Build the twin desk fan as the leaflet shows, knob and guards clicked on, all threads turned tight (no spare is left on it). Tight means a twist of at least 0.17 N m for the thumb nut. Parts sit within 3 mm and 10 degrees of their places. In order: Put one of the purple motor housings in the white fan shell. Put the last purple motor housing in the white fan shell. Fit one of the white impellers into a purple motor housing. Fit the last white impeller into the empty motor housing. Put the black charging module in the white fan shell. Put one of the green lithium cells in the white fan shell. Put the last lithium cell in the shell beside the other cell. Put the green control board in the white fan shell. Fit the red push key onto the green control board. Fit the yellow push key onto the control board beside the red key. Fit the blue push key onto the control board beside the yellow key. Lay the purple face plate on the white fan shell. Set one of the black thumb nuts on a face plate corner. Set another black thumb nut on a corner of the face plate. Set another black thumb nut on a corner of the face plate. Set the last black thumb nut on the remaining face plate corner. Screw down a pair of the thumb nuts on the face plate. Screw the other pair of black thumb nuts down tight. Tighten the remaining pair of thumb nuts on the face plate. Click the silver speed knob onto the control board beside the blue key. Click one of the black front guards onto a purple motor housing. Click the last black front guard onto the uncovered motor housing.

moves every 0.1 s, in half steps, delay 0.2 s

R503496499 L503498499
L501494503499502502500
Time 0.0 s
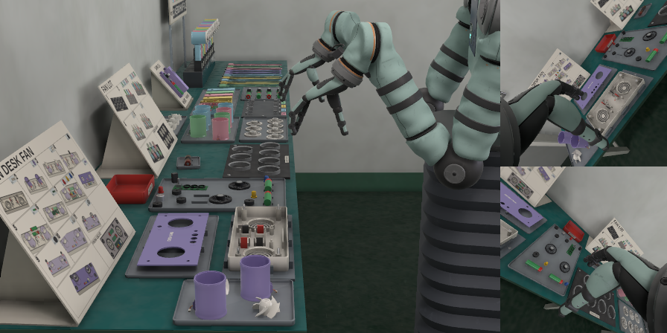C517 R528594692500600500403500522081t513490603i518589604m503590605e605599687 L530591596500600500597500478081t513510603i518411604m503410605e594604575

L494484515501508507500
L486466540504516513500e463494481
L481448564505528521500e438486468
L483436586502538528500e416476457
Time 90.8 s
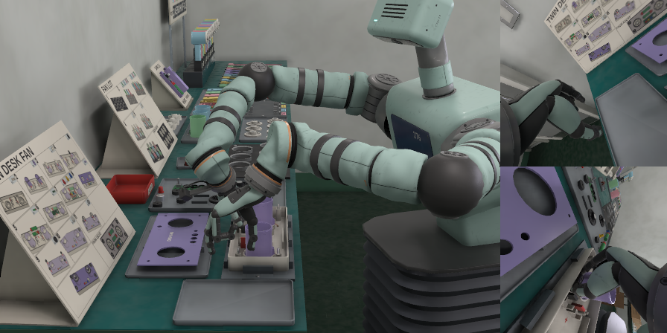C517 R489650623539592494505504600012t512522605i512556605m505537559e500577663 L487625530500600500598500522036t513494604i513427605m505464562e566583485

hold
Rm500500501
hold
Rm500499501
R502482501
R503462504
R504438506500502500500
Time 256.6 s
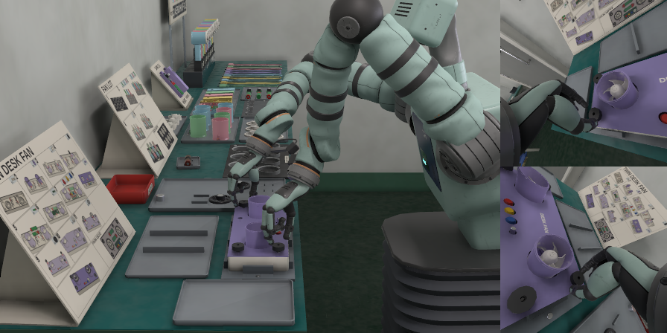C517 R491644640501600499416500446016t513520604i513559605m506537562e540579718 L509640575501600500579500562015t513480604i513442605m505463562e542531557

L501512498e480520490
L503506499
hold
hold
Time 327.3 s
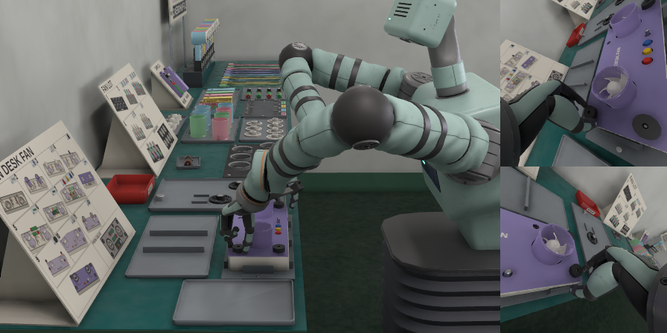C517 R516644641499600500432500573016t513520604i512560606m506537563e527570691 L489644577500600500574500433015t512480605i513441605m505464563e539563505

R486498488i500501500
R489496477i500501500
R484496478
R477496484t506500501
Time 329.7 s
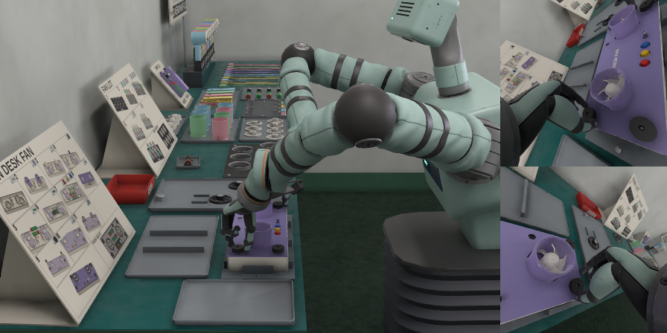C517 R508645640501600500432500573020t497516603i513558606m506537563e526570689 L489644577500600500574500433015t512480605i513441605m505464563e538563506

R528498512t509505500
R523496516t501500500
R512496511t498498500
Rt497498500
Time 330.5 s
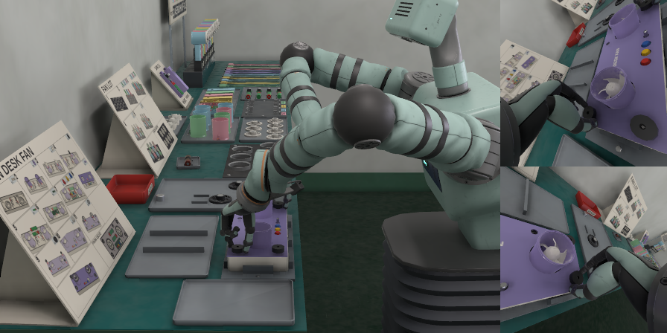C517 R511645639500600500432500573015t513520604i513558606m506537563e526570689 L488644576500600500574500433015t512480605i513441605m505464563e538563505

R500490500 L504490502
R499482497 L502482501
R501478498 L500480500
R501480498 L500482500
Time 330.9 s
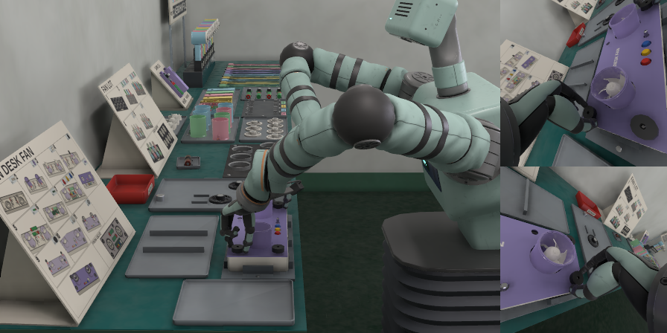C517 R511644639500600500432500573015t513520604i513558606m506537563e526569689 L488644576500600500574500433015t512480605i513441605m505464563e539563505

R500486500 L502488501
hold
hold
R502498501
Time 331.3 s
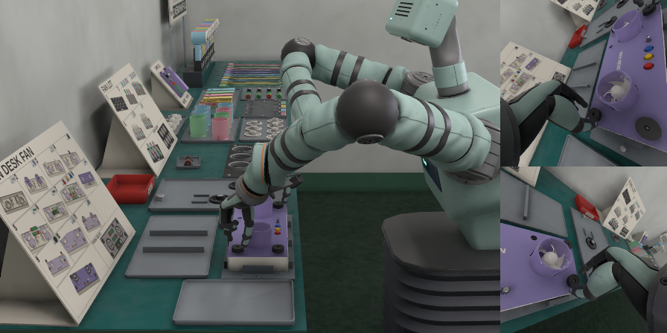C517 R511641639500600500432500573015t513520604i513558606m506537563e527567689 L488641576500600500574500433015t512480605i513441605m505464563e540561505

hold
Lt500503501i501496501m500500503
Lt500512501i501489501m499498516
Lt500520501i503482502m498480535
Lt501523499i505480500m498453537
Lt501517498i504486499m500456524
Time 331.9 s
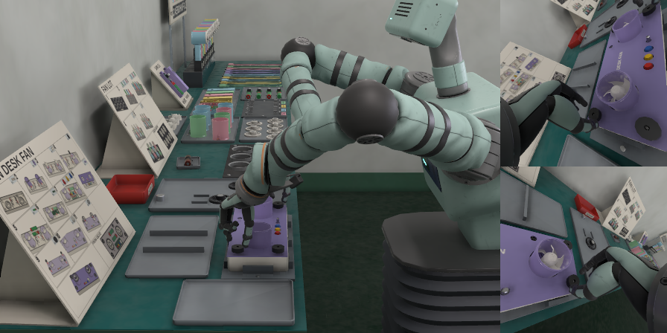C517 R511641639500600500432500573015t513520604i513558606m506537563e527567689 L488641576500600500574500433021t512484605i513437606m505464568e540561505

Lt500511497i504488497m502471507
Lt500506498i503493498m502486500
Lm501492499
hold
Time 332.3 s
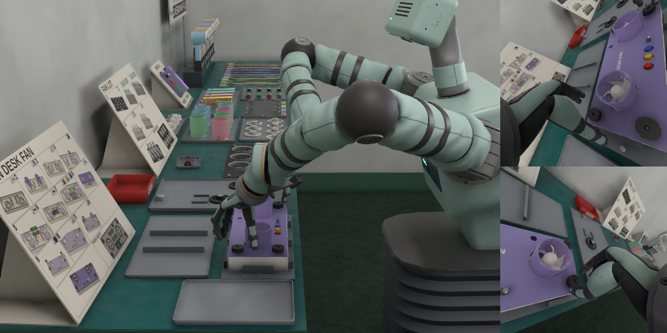C517 R511641639500600500432500573015t513520604i513558606m506537563e527567689 L488641576500600500574500433080t513508604i519414605m505417606e540561505

hold
Lm500499500
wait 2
Rt500497501i500505501m499500503
Rt500489502i500513502m499502517
Rt500478501i505519501m498524537
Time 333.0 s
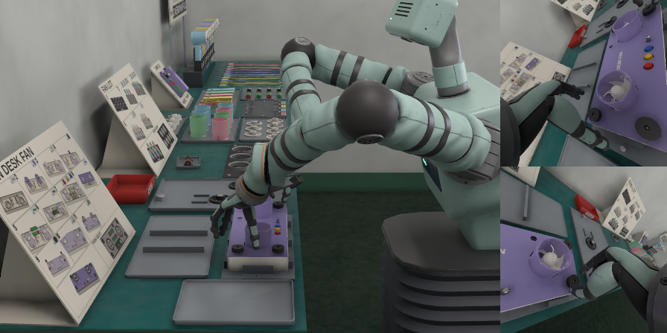C517 R511641639500600500432500573015t513520604i513558606m506537563e527567689 L488641576500600500574500433081t513510603i520411604m505411605e540561505

Rt500475498i506520499m499544537
Rt500482497i506515497m501544522
Rt500489497i504511497m502528506
Rm502514500
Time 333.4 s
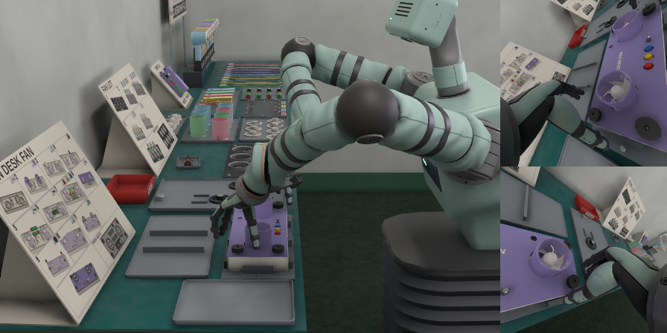C517 R511641639500600500432500573055t513500606i516578607m503557600e527567689 L488641576500600500574500433081t513510603i520411604m505411605e540561505

Ri501502500m501508500
Rt500499500i500501500
hold
hold
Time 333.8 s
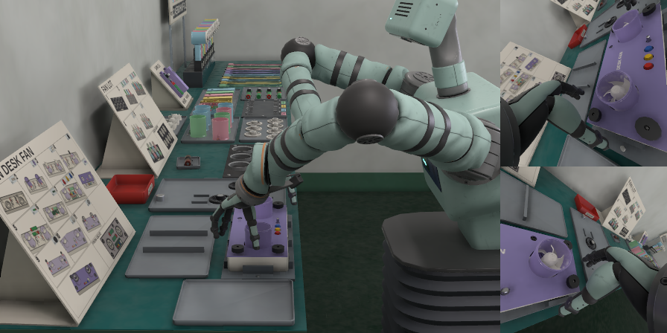C517 R511641639500600500432500573081t513490603i520589604m506587605e527567689 L488641576500600500574500433081t513510603i520411604m505411605e540561505

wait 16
Rt500505501i500495501m500495500 Lt500489501i500505501m500506500
Rt500511501i500489501m500489500 Lt500484501i500511501m500511500
Rt500512501i500487501m500489500 Lt500485501i500513500m500512500
Rt500512500i500489500m500489500 Lt500487500i500511500m500512500
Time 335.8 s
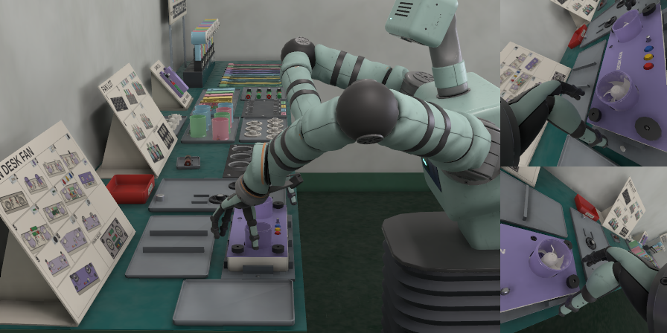C517 R511641639500600500432500573076t513495604i520583606m506584606e527567689 L488641576500600500574500433072t513501604i520417606m505416605e540561505

Rt500512500i500490500m500489500 Lt500486500i500511500m500512500
Rt500512500i500490500m500488500 Lt500494500i500512500m500512500
Rt500512500i500490500m500488500 Lt500495500i500510500m500511500
Rt500503500i500500499m500498500 Lt500497500i500505500m500505500
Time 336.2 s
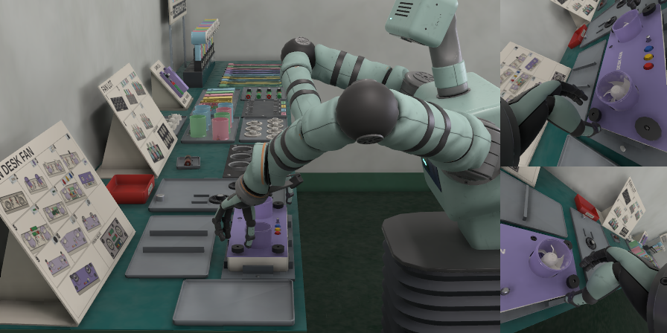C517 R511641639500600500432500573051t513508605i520570606m506571606e527567689 L488641576500600500574500433044t513487604i520431606m505430605e540561505

Rt500507499i500497499m500497499 Li500503500m500504500
Rt500502500i500497500m500497500 Lt500499500i500502500m500501500
Rt500501500i500498500m500497500 Lt500495499i500504499m500504499
Rt500504499i500496499m500496499 Lt500499500i500501500m500501500
Rt500501500i500499500m500499500 Li500499500
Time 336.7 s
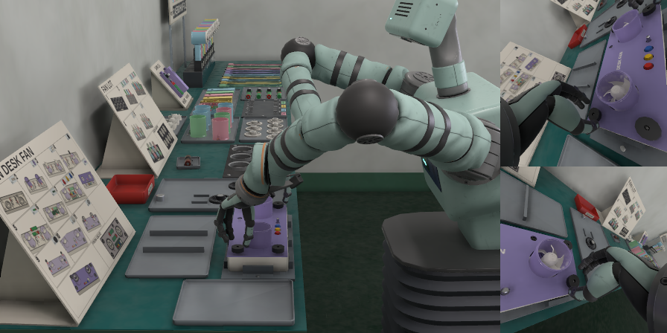C517 R511641639500600500432500573034t513517604i520563605m506563605e527567689 L488641576500600500574500433032t513484604i520439606m505438605e540561505

Rt500504499i500498500m500498499
Rt500498501i500500501m500501501
Rm500501500
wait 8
R502498501500492500500
R502502501500480500500e502510514
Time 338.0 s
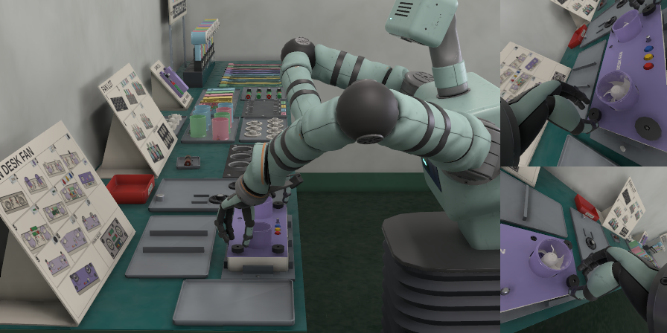C517 R511641639500600500432500573032t513517605i520561606m506562605e527567689 L488641576500600500574500433031t513482604i520439605m505439605e540561505

R502504501500466500500 L504498502498492499500
R502508501500450500500 L504500502498480499500
R502510501500440500500 L502502501500464500500
R504510502498442499500 L502506501500448500500
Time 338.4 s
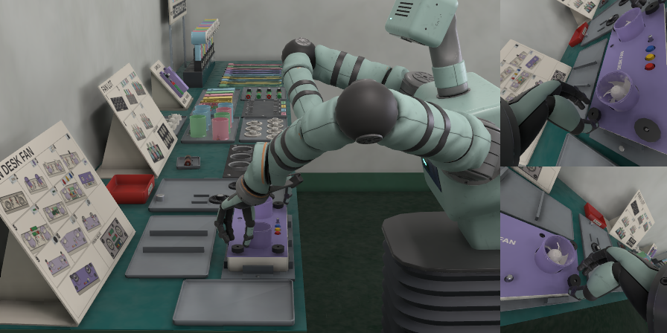C517 R511642639500600500416500554032t513517605i520561606m506562605e528568693 L488641576500600500579500438031t513482604i520439605m505439605e539561506

R504508502497452501500 L502506501499434502500e475500532
R501504503499468502500 L504508502499426502500
R501500503500482500500 L504506502499428502500
L502506501499438502500
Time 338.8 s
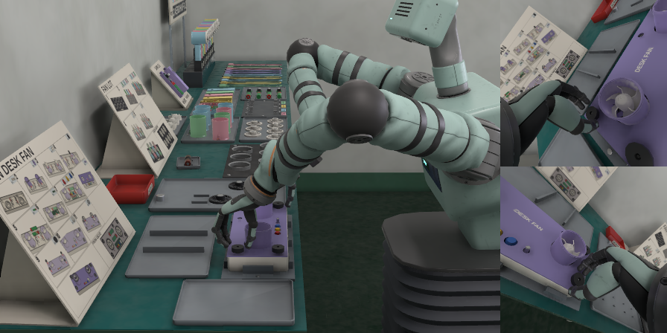C517 R511644639500600500403500523032t513517605i520561606m506562605e531569700 L488643576500600500596500474031t513482604i520439605m505439605e537562509

R503498499 L502504501499452502500
L503502499498468499500
L503500499498482499500
hold
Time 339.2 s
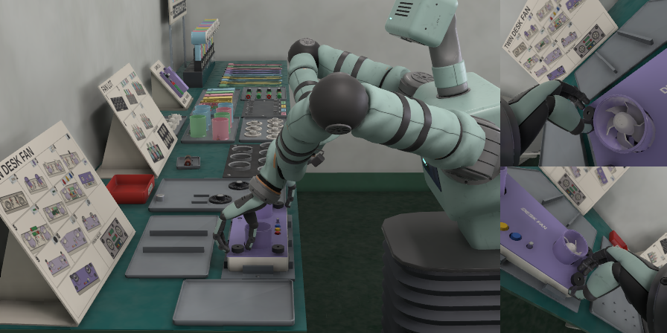C517 R511645639500600500402500517032t513517605i520561606m506562605e532569703 L488645576499600500599500515031t513482604i520439605m505439605e531561518

hold
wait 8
L504496502
R504498502t500504500i500496500m500498501 Lt500497500i500503500m500503500
Rt500506500i500494500m500495501 L504496502t500495500i500505500m500505500
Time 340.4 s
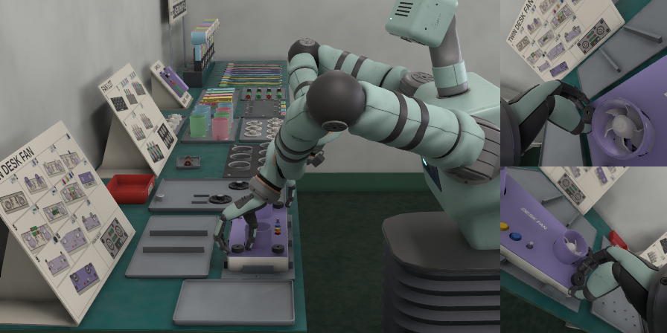C517 R511645639500600500402500518032t513517605i520561606m506562605e532569703 L488645576500600500598500520031t513482604i520439605m505439605e530560521

Rt500506500i500493500m500495500 Li500505500
Rt500506500i500493500m500494500 Lt500496500i500505500m500505500
Rt500501500m500494500 Lt500496500i500505500m500505500
Ri500499499m500494499 Lt500496500i500505500m501500500
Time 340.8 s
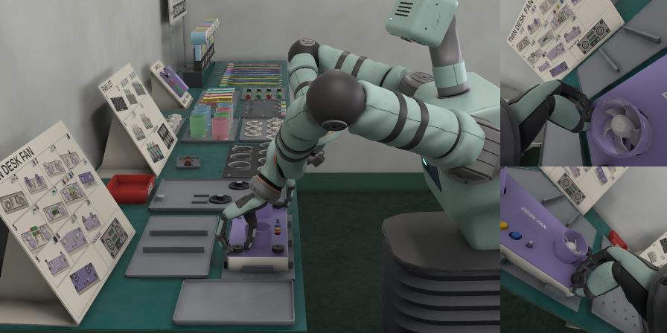C517 R511645639500600500402500518022t513522605i520555606m506557606e532569703 L488645576500600500598500520022t513478604i520444605m505444605e530560521

Rt500504499i499496499m500498499 Lt500496499i499502499m500502499
Rt501514497i499492498m499496498 Lt501488496i499505498m500507497
Rt502522493i498487496m499492496 Lt502480493i498509497m499511496
Rt503526490i498485495m499489495 Lt501485495i499508498m500509497
R502496501500502500500 L503496499500502500500t501485495
R502496501500512500500t504521492i497486495m500490496 L503496499500512500500m500509496
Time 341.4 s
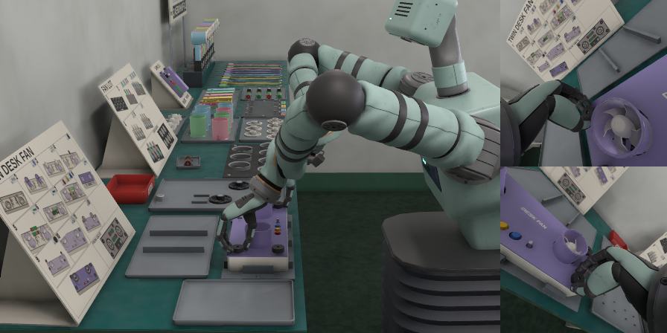C517 R511645639500600500402500518017t512524605i521553606m505553605e532569703 L488645576500600500598500520016t513475604i520447605m505445605e530560521

R501496498500522500500t503517494i497488496m500492497 L503496499502522501500
R501496498500528500500t504519494 L503496499502528501500
R503496499500530500500t506522493i498487496m499490496 L503496499500528500500t499484495i499509497m499509497
R502496501502530501500t507525491i497487495m499489495 L502496501500528500500t499483494
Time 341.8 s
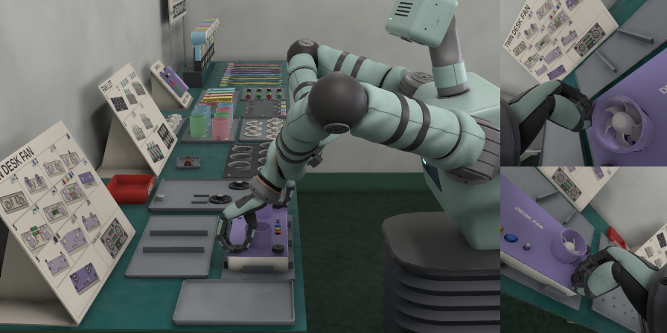C517 R511645639500600500403500526016t510524604i521553606m505553605e531569701 L488645576500600500599500512016t515475604i520447605m506446605e531561518

R502496501502528501500t507526490i497487495 L502496501500528500500t498481493i498511496m500510496e509506482
R504496502500528500500t507524491i497489496m500489495 L503496499500530500500t497478492i498511496m500510496
R504496502500526500500t508526490i498488495m500488494 L503496499500528500500
R502496501500518500500 L504496502500516500500t495478492i498512496
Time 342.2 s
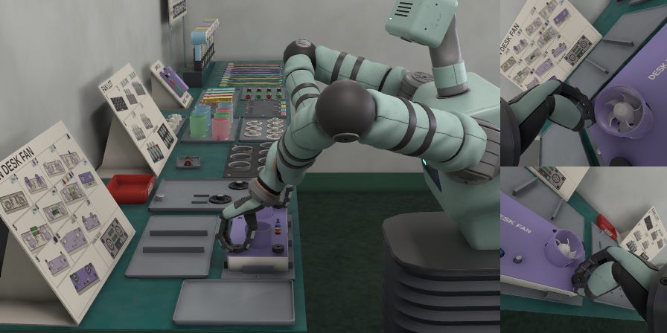C517 R511645639500600500413500549016t509524604i520551605m505554605e528569694 L488645576500600500599500487015t518475604i520447605m505447605e534562512

Rt509526490 L504496502500506500500t493479492
Rt510526490i497489496
hold
Rt511526490 Lt492479492
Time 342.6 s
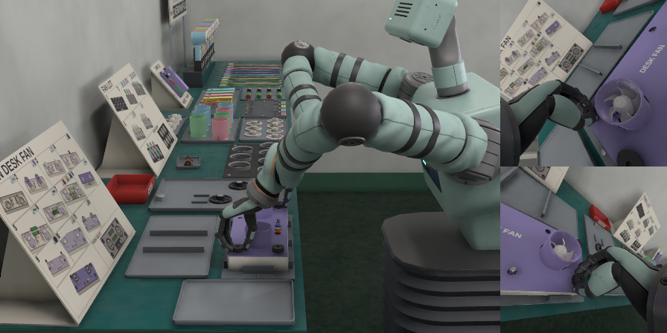C517 R511645639500600500418500558015t508524604i521550605m505554605e527569692 L488645576500600500597500477015t519474604i520446605m505448605e535563510

hold
Lt491479491
Rt512526490i497488496
R504496502499502502500 L503496499500502500500t490479491m500509496
R504496502499512502500 L503496499500510500500
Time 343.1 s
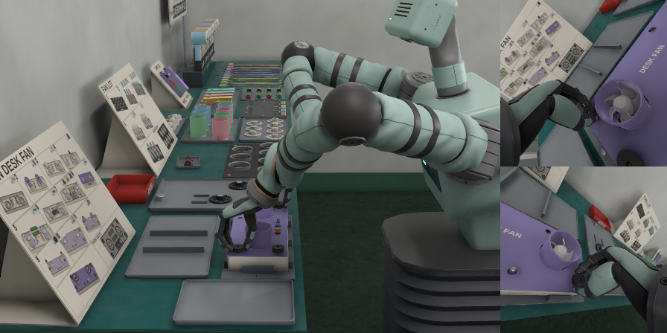C517 R511645639500600500418500557016t509524604i521551605m505554605e527569692 L488645576500600500597500478015t518474604i520446605m505448605e535563511

R502496501500524500500 L503496499500518500500
R502496501501530498500 L503496499500522500500
R502496501500528500500 L503496499500524500500t489479491i499512496
R504496502500518500500t512526490i497488495 L503496499500524500500
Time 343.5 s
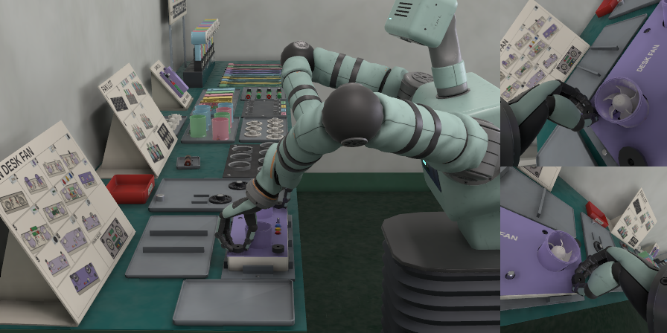C517 R511645639500600500425500566015t510524604i521550606m505554605e526570690 L488645576500600500595500470015t517474604i520446605m505447605e536563509

L503496499500522500500
hold
Rt514526489m499487494
L502496501499502502500
